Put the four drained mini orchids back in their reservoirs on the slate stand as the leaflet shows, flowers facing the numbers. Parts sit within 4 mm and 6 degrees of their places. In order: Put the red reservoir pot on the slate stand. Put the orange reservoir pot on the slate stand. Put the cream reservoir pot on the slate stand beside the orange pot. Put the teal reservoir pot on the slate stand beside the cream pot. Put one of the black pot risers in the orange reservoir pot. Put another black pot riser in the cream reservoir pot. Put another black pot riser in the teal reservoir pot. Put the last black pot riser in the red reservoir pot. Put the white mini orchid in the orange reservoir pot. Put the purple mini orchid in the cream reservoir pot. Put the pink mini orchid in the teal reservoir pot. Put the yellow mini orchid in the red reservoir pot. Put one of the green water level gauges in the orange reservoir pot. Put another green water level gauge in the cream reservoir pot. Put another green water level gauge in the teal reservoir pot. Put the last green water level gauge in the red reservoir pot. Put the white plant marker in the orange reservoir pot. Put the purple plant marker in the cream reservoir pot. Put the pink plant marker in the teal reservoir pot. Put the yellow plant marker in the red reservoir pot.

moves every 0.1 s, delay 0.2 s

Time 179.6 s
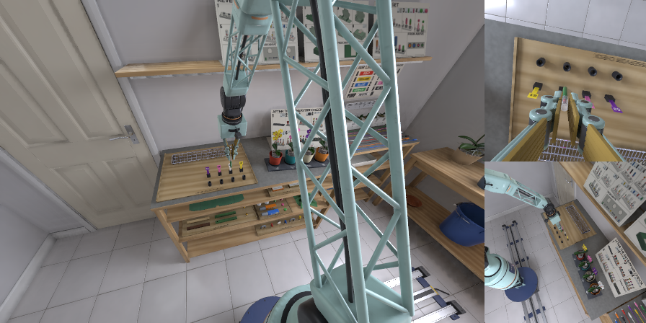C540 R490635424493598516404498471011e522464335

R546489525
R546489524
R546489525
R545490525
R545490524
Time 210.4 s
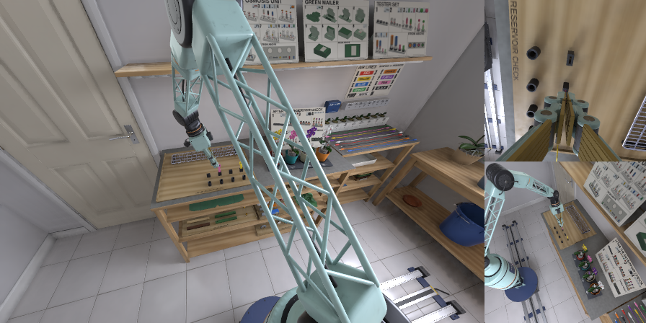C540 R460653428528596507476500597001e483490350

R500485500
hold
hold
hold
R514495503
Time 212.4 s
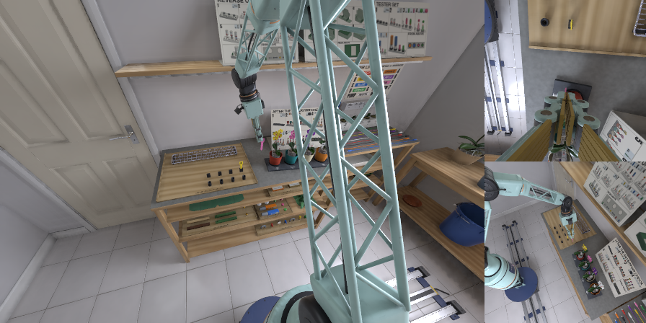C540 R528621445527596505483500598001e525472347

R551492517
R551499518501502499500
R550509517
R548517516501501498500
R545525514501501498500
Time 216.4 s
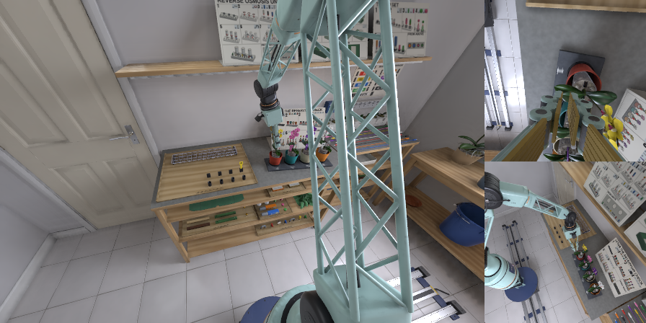C540 R549633446529595506484498599011e537475352

R449523495499498501500
R448521494500498501500
R447518492500498501500
R447515492500497502500
R448512491
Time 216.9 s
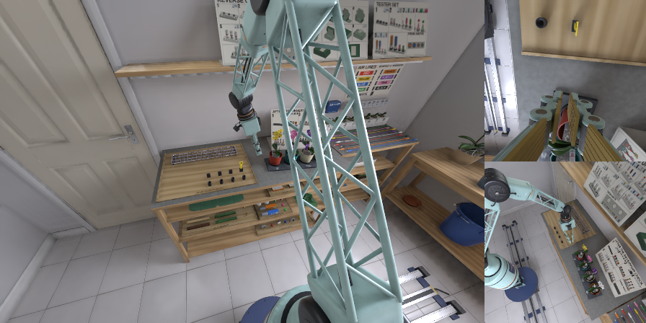C540 R521644442530595506480500598011e520480356

R450508489500498502500
R459505491500498501500
R471504493
R485503496499499502500
hold
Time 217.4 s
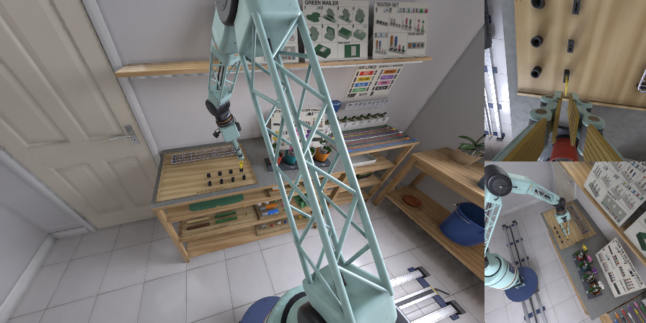C540 R496649437530595508477499597011e504484355

hold
hold
R501511500
R501521500
R501525500
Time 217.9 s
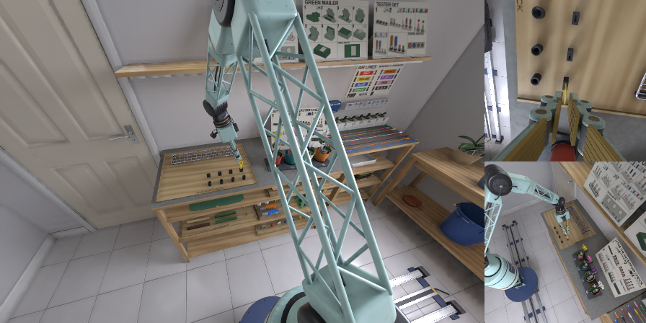C540 R494650437528596507476500597011e502484354

R500520499
R500511499
R500505501
hold
hold
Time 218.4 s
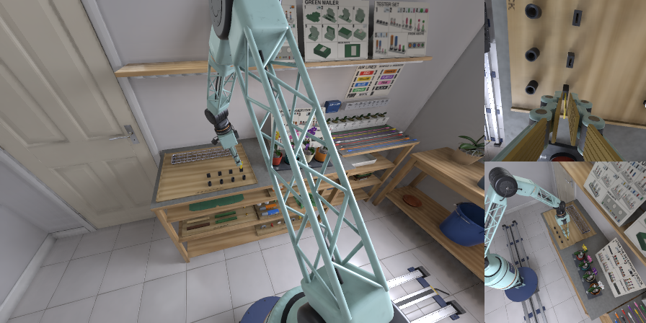C540 R494660436529596507476500597011e501490359

R500500500500500500489
hold
hold
hold
hold
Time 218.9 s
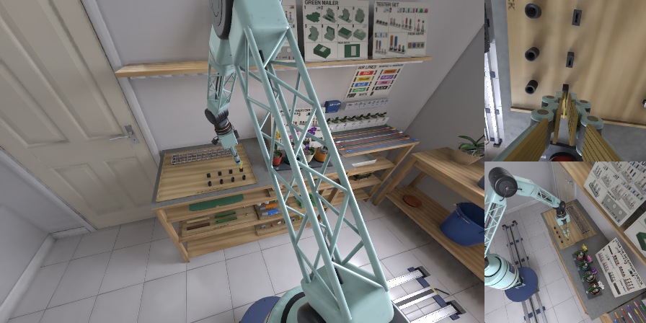C540 R494660436528596507476500597001e501490359

hold
R500497500
R500485500
R500472499
R500468499
R500473500
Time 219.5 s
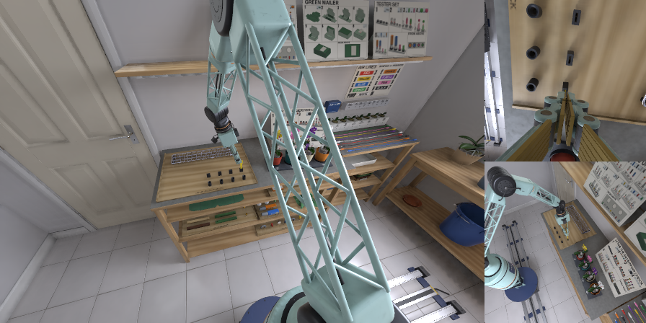C540 R494653436528596508476499597001e502486356

R500485500499501500500
hold
hold
hold
hold
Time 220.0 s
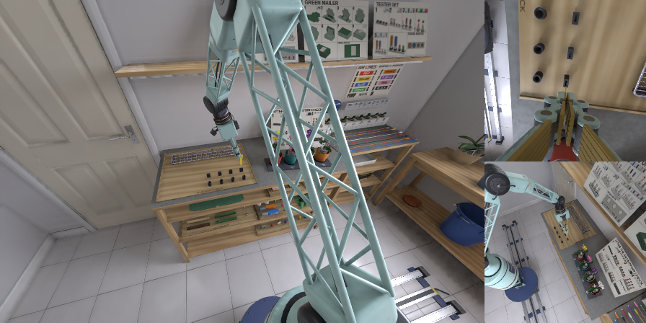C540 R494646436528596507476500597001e504482352

R512496505
R525492510500501500500
R537489515500503501500
R542488517500503500500
R545487518500503499500
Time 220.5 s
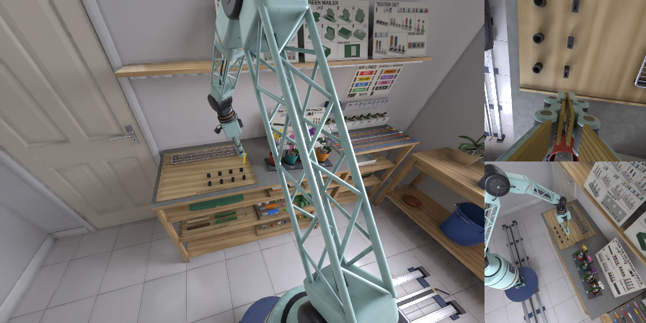C540 R503643440528596506478500598001e510481354

R545487517500503499500
R545487517501503498500
R544486518501503498500
R544486518501503498500
R544487517500503499500
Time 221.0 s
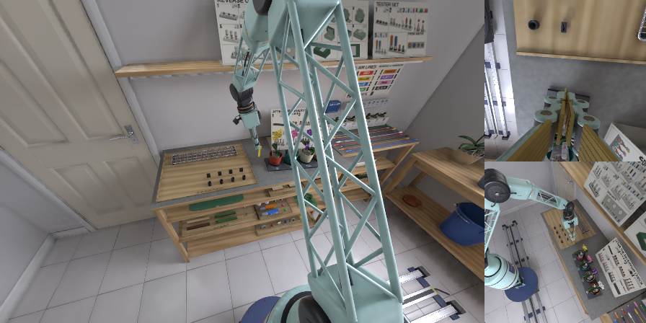C540 R525637448527596505483500599001e521480356

R540489515501503499500
R533491513501502498500
R522499509501501498500
R513506506
R506507503
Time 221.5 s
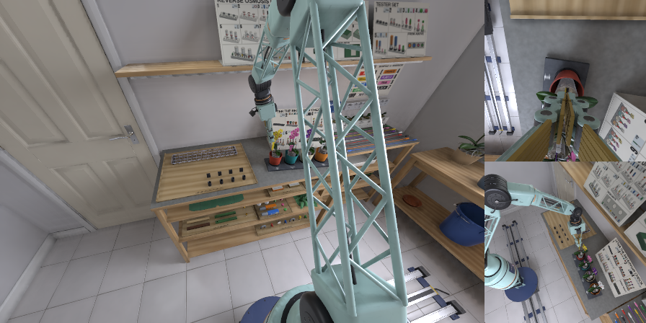C540 R546631456528596503488500599001e533480358

hold
hold
hold
R499504500
R499508500499501500500
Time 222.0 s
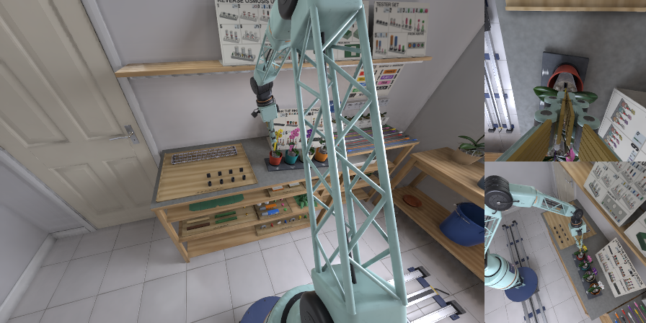C540 R548633457529596504488499599001e535481360

R499510500
R500510500
R500513500
R500517500
R500518500
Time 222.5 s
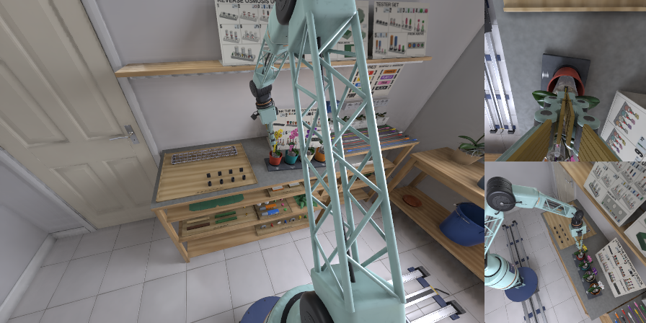C540 R547638457529596503489501599001e534484363

R500516500
R500509500
hold
hold
hold
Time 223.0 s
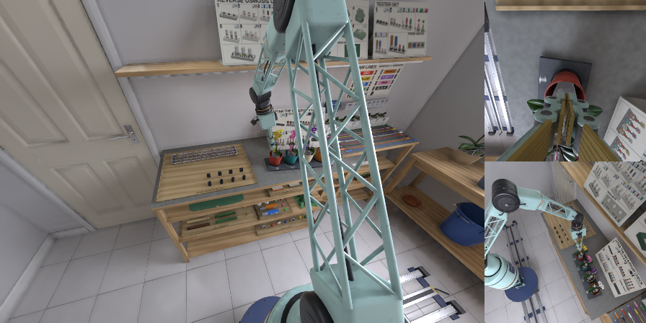C540 R548644457529596503489500599001e534487366

R500500500500500500514
R500500500500500500505
hold
hold
hold
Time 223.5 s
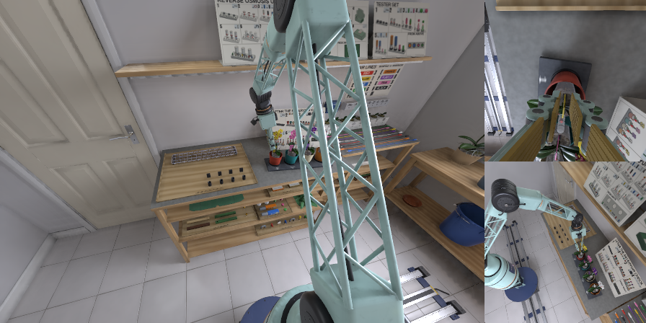C540 R548644457529596503489500599019e534487365

hold
R499499500
R496490499
R492481498
R493475492
R496476487
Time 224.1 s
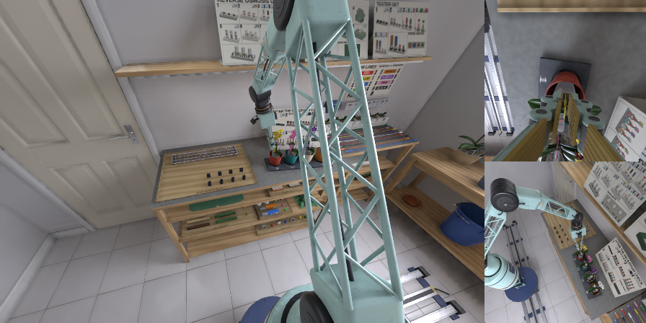C540 R546642457529596503489500599011e533486365

R500480485
R500485488
R501493493
hold
hold
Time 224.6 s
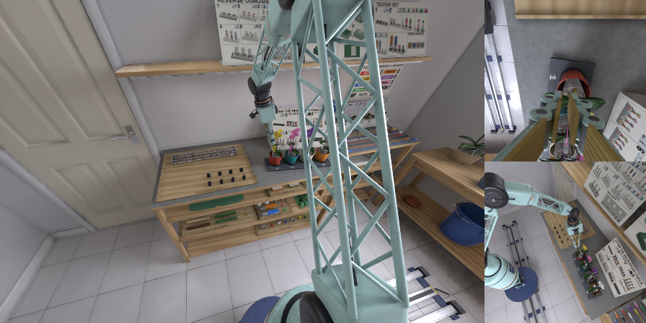C540 R545631451529596504489499599011e533478356

hold
R501490492500500500540
R502479484500500500540
R503468476500500500540
R504465473499500500540
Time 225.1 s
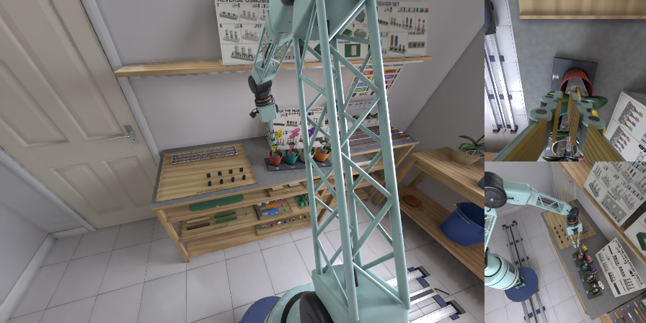C540 R546627448529596503489500599019e534474352

R505465472499500500537
R504466474
R503473480
R502481486
R502491492
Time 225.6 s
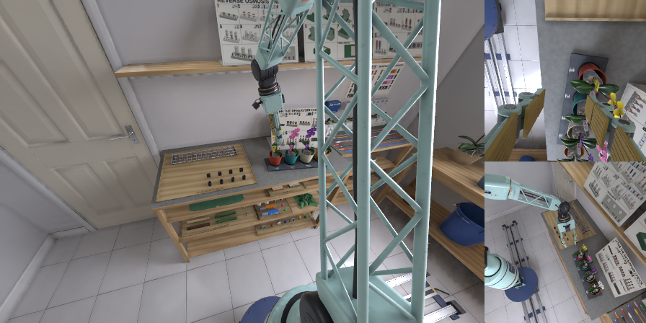C540 R547611435529596505488499599070e536463337

hold
hold
hold
hold
hold
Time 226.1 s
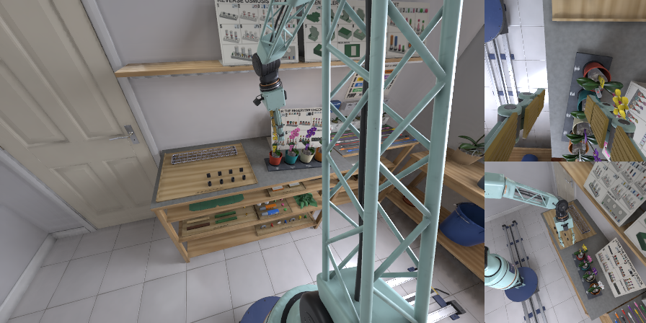C540 R548607432529596503489500599070e537461332

hold
hold
hold
hold
hold
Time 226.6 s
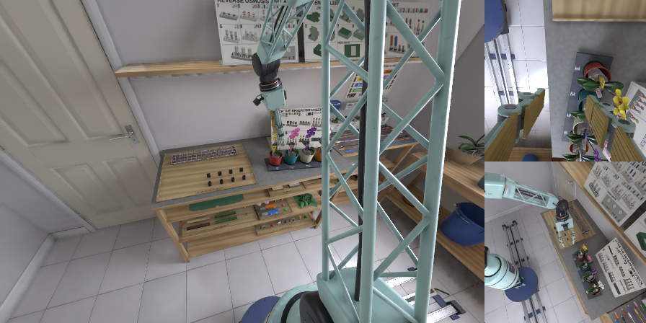C540 R548607432529596503489500599070e536461332

hold
hold
hold
hold
hold
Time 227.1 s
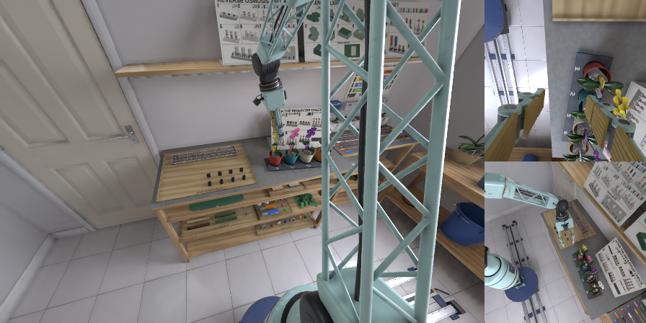C540 R548607432529596503489500599070e536461332

done
